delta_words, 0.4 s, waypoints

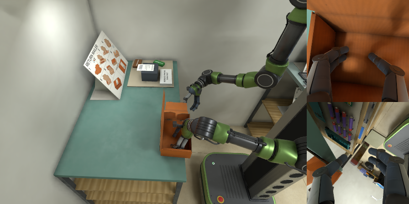R 214 829 735, -33 72 -61, 79 57 24, 50, tips 0 -34 146, 12 33 147, -12 33 146. L 93 764 454, -48 87 -3, 9 8 99, 49, tips 0 34 144, 12 -29 146, -12 -35 146. Base. Camera 1646, -1 73 69, 100 2 0

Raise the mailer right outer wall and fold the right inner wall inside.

R left 6 up 72 near 15 tipaway 3 ccw 3 tipleft 2 open 1t500500499i500500500m500500500 L right 2 down 11 near 2 tipnear 1 tipright 1 close 15t500496500i500499501m500506500 B500500500
